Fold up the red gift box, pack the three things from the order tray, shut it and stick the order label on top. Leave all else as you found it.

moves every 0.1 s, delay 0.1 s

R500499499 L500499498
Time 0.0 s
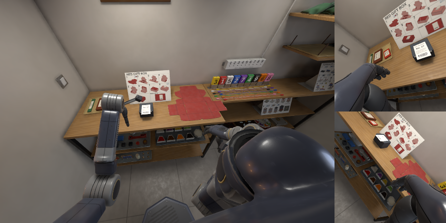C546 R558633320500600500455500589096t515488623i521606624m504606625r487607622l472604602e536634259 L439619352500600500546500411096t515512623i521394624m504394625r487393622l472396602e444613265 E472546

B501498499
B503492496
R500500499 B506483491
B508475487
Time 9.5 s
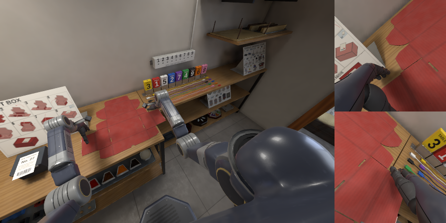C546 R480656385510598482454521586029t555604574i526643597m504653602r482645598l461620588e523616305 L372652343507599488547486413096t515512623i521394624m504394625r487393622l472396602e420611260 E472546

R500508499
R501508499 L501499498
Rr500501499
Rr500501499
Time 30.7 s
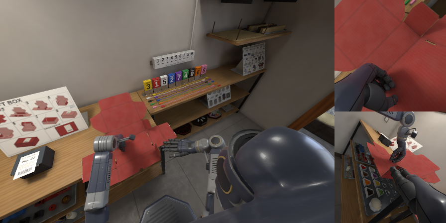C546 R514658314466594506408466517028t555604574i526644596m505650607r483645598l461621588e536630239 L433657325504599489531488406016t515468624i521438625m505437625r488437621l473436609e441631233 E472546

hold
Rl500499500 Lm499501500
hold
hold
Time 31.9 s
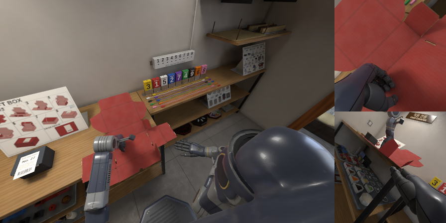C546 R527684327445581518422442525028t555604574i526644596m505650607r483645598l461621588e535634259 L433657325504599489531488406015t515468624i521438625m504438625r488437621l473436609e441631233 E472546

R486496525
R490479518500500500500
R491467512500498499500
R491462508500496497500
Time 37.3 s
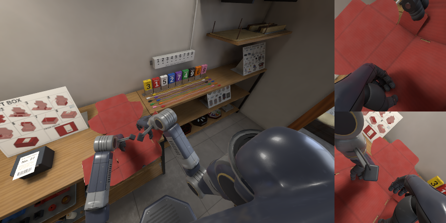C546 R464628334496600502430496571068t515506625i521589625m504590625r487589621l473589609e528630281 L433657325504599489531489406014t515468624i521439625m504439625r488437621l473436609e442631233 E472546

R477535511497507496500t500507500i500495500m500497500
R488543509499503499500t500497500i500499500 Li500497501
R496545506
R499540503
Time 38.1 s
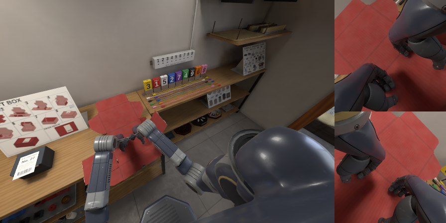C546 R455657339501600498437502577064t515507624i521586625m504587625r487587622l472589609e530632276 L433657325504599489531489405015t515468624i521439625m504438625r488437621l473436609e442631233 E472546

R501513498 L499498495
R502513498i500503500 L497484494498499500500
Rm500502501 L489468491502497502500i500501499m501501500
L480459485506495503500i500502499
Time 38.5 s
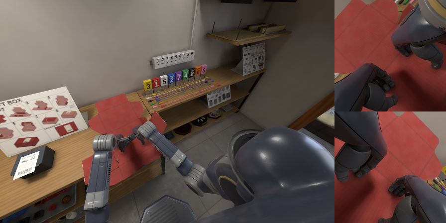C546 R455657340499600500437500578063t515506624i521584625m504585624r487587622l472589609e530632276 L432652323504599489531488406017t515468624i521436627m503438625r488437621l473436609e441631234 E472546

R502513497i501505500 L475461479508497503500i500502499
Ri501505501m500504502 L471465475508500503500
Ri501506501 L467473473508507502500
L463482471507514501500
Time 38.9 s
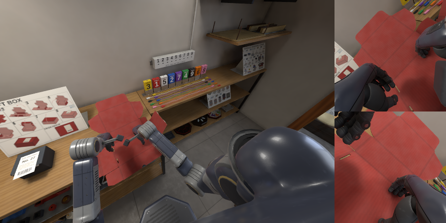C546 R455657341499600500437500578063t515506624i521584625m504585625r487587622l472589609e530632276 L420636314500600501533501406015t515468624i521438626m504439625r488437621l473436609e440632229 E472546

Ri501507500m500505501 L460488469507519501500
Ri501507500 L459491468507521501500
L459491469507522501500
Ri501507499 L461491470507522501500
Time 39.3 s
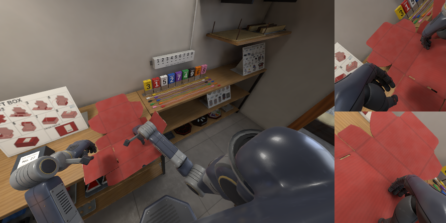C546 R455657341499600500437499578063t515507624i521585626m504585625r487587622l472589609e531632276 L403630301500599512506512401015t515468624i521438626m504439625r488437621l473436609e438632226 E472546

Ri501508499m499505501 L473494480505515501500
Rm499506501 L489498493
Ri500498500
Ri499495500
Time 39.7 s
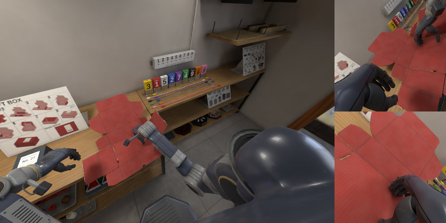C546 R455657341500600500437500578068t514506624i522593625m503585624r487587622l472589609e531632277 L394628294502598518488518402015t515468624i521438626m504439625r488437621l473436609e435632228 E472546

Rm500508502
Rt501502501i499496501
Ri500496501m501509503 L500501501
L500502502
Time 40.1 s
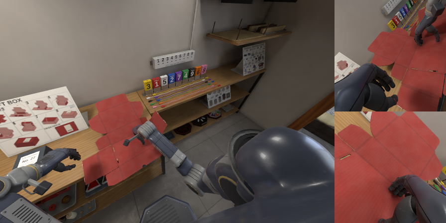C546 R455657341500600500437500578066t514506625i521589625m504585625r487587622l472589609e530632277 L394628294502598518488518402015t515468624i521438626m504439625r488437621l473436609e435632228 E472546

Rt501500500i500499500m501508502
Rt501504500i500498500m500502501
Rt501509500i500497500m500499500
Rt501510500i500496500
Lt502499500i500498500m500499500
Lt522490498i501483502m499489504r499497501
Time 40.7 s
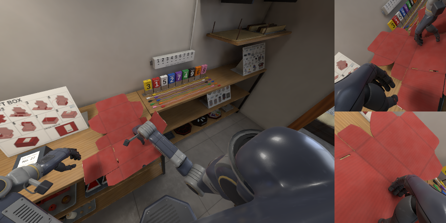C546 R455657341500600500437500578065t515506625i521587625m504585625r487587622l472589609e530632277 L394628295502598518488518402015t515468624i521438626m504438625r488437621l473436609e435632228 E472546

Lt543473487i503449494m499467506r499483503l497492500
Lt547456472i505431479m499437496r497453499l492475498
Lt527446459i504445476m501429480r496430482l488455487
Lt500452460i503471480m501443471r496438473l489454479
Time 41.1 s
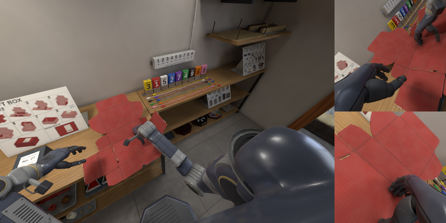C546 R455657341499600500437500578065t515506625i521587625m504585625r487587622l472589609e530632277 L394628295502598518488518402036t570417591i526366607m504366619r484377616l463401604e435632228 E472546

Lt492472476i501490490l494471482
Li501494493m500489490l500488490
Lt493496498i500495494m500497497l501494494
Rt501507500i500497500 L497507500500502500500i500496496r500499499l501496495
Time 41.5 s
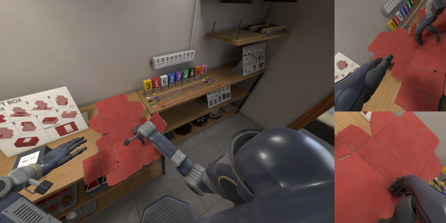C546 R455657341499600500437500578065t515506625i521587625m504585625r487587622l472589609e530632277 L394628295502598518488518402030t560398575i527359599m504347603r482356598l460380588e435632228 E472546

Rt501506500i500498500m500501500 L487525500500505500500
Rt500505500 L478541499501508500500t499499500
Rt500504500i500499500 L476546498502510500500
Rt500503500m500501501 L475545499502510500500
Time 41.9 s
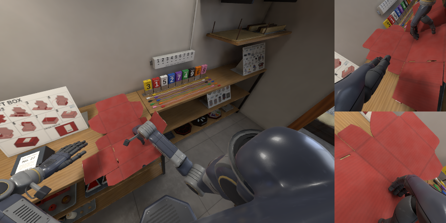C546 R455657341499600500437500578065t514506624i521587625m504585624r487587622l472589609e530632277 L386643294504598519478519404030t556396575i527356597m504347602r482355598l461378585e434632227 E472546

L475544505502509500500
L477540515501508500500
Rt501502500m500502501 L479532528501508500500
L483525537501507500500
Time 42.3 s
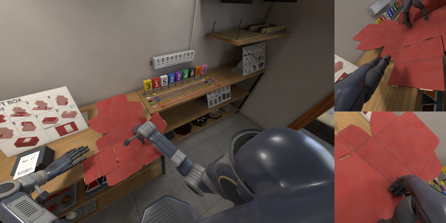C546 R455657341499600500437500578065t514506624i521587625m504585624r487587622l472589609e531632277 L376660301508598520465522409030t556396575i527356597m504347602r482355598l461378585e425628233 E472546

L491520541501507500500
L503513536501506501500
L518502522501506501500
L528494506500506500500
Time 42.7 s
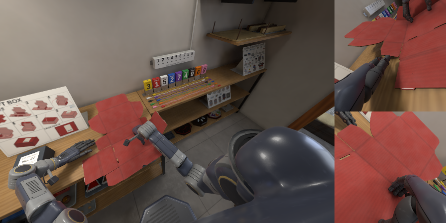C546 R455657340499600500437499578065t514505624i521587625m504584624r487587622l472589609e531632276 L377666315510597520456523413030t556396575i526357597m504347602r482355598l461378585e420624240 E472546

L529488489500505500500
L528484480500506500500
L529483481500507500500i502500500
L532486489500507500500
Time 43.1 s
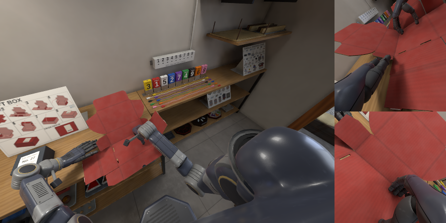C546 R455657341499600500437499578065t514505624i521587625m504584624r487587622l472589609e531632276 L391659308511597519448522418029t556396575i526357598m504347602r482355598l461378585e427628235 E472546

L534490501500507500500i502499499
L533494511500506499500
L528499518500504499500
L517501511500500500500
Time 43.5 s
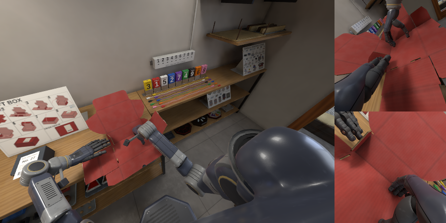C546 R455657341499600500437499578065t514505624i521587625m504584624r487587622l472589609e531632276 L403657312513597519442523422029t556396575i527356596m503347603r482355598l461378585e431630233 E472546

L498498489501494499500i499500500m501499499
L484496467502490499500m501499499
L483497457503490499500
L489499453503491498500
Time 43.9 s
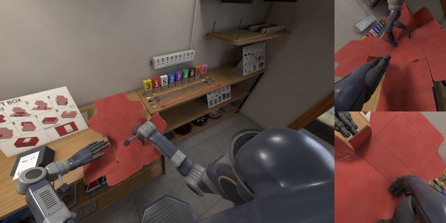C546 R455657341499600500437499578065t515505624i521587625m504584624r487587622l472589609e531632276 L399656301512597523452526416030t556396575i527356596m504346602r482355598l461378585e436632226 E472546

L496501449502491498500
L501503447502492499500m500501500
L504504447502493499500
L508509449503493498500
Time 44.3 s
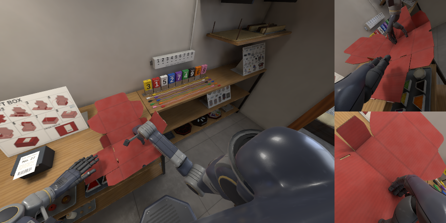C546 R455657341499600500437499578065t515505624i521587625m504585624r487587622l472589609e531632276 L398657278511595528464530412030t556396575i526356597m504347602r482355598l461378585e447634214 E472546

L515518454504493498500
L521525459505493498500
L524529461506494498500
L523534470506495498500
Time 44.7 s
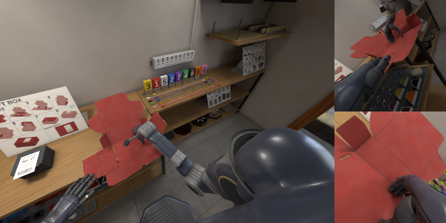C546 R455657341499600500437499578065t515506624i521587625m504585624r487587622l472589609e530632277 L407668258510592539475540412030t556396575i526356597m504347602r482355598l461378585e464631204 E472546

L519542488505497498500
L517541505504500498500
L523526517503502499500
L525505520500503500500
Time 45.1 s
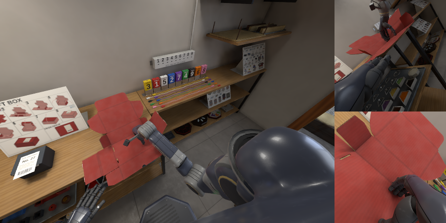C546 R455657341499600500437499578065t514506624i521587625m504585624r487587622l472589609e531632277 L415681259512589544476546414030t556396575i526356597m504347602r482355598l461378585e470628200 E472546

L518482514496504502500
L511466509494504502500
L509460508493504502500m500499499
L512462511492505502500m500499500
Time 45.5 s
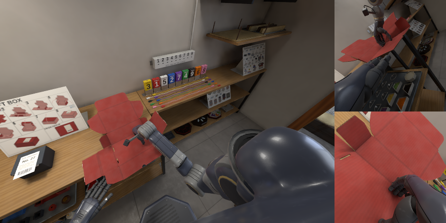C546 R455657341499600500437499578065t515506624i521587625m504585624r487587622l472589609e530632277 L421670264512593536470538412029t556396575i526357598m504347602r482355598l461378585e473626195 E472546

L520467517492507503500i501499499
L526478522492508503500
L529494525492508503500i502498498
L527508526492507503500i502499498
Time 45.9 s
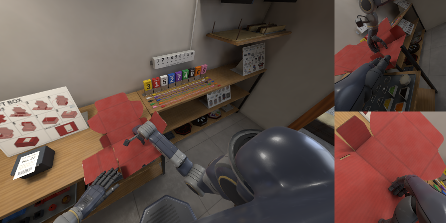C546 R455657341499600500437499578065t515506624i521587625m504585624r487587622l472589609e530632277 L432661272510597522459524412030t556396575i526357597m504346602r482355598l461378585e470626191 E472546

L521518522493506503500i502498498
L509514511497502502500i500500499
L494492492505495499500i499501501
L480478475511490496500
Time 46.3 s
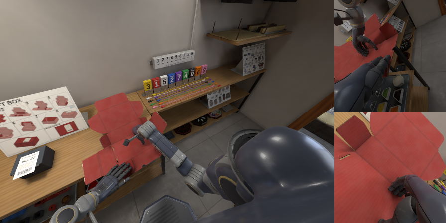C546 R455657341499600500437499578065t515505624i521587625m504584624r487587622l472589609e531632276 L436663275509598519457521412030t556396575i527356596m504346602r482355598l461378585e469626189 E472546

L467484467511489495500
L465495471509491496500
L479500484
hold
